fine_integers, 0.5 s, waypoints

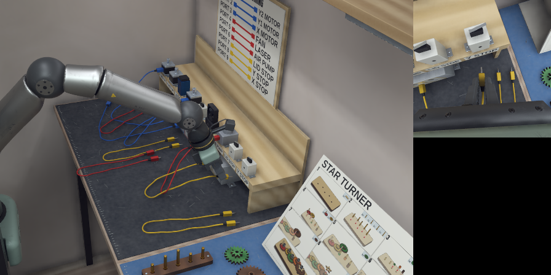R -128 -676 117, -5 -44 -89, -99 13 -1, 11. Camera -1267 -195 1025, 79 -30 -54, -33 -94 4
-12767,-67578,11714,18266,-20784,4420,1065

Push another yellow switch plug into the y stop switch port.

-14050,-68122,14266,19536,-18122,6163,0
